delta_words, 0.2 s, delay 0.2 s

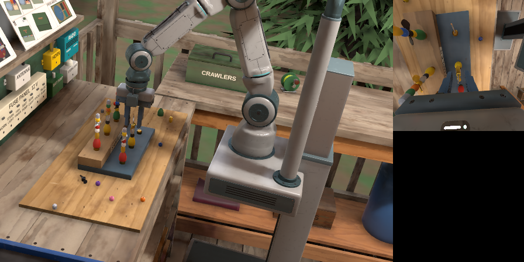R -104 739 1347, 0 100 0, 98 0 -17, 29. Base. Camera 865, 7 48 87, 99 -14 0

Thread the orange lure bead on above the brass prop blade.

R right 5 up 60 near 21 cw 12 B500500500
